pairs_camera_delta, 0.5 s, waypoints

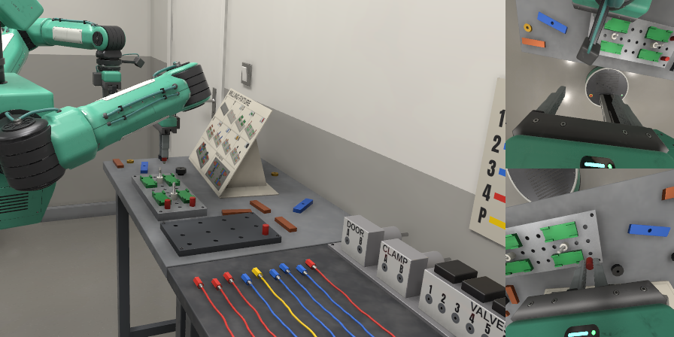R -277 -50 1664, -6 96 28, -41 -28 87, 14. L -418 -166 1560, -6 96 28, 42 28 -87, 92. Base. Camera 549, 6 -96 -29

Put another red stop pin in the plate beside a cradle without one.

R: position x=+0 y=+35 z=+14 rotation rx=+0.5 ry=+0.1 rz=-0.1 grip=-7 | L: position x=+1 y=+0 z=-1 | base forward=+0 left=+0 turn_left=+0.0
